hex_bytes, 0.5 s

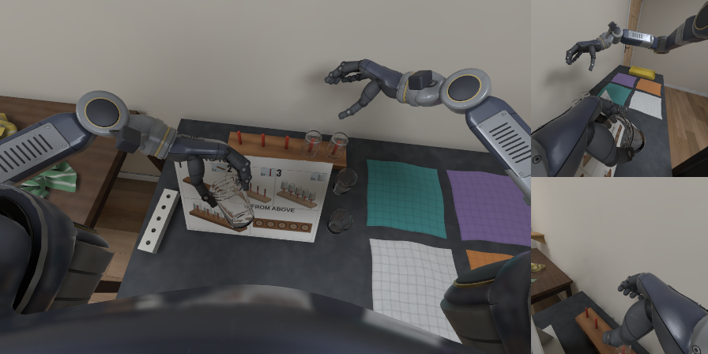R 170 426 416, -65 76 4, -27 -28 92, 78, tips 15 0 124, 21 93 126, 4 93 126, -12 94 121, -27 92 108. L -71 434 178, 36 74 -57, -86 3 -50, 54, tips 16 -11 124, 21 -78 125, 4 -81 125, -12 -75 121, -28 -90 109. Base. Head 6 64. Camera 800, 0 90 43, 100 0 0

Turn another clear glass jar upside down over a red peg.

8CA7627A1748A9A94E30280080080080080080080080080080080080080080080077C6B7669AF4A8D68F981800800800800800800800800800800800800800800800800800800800800
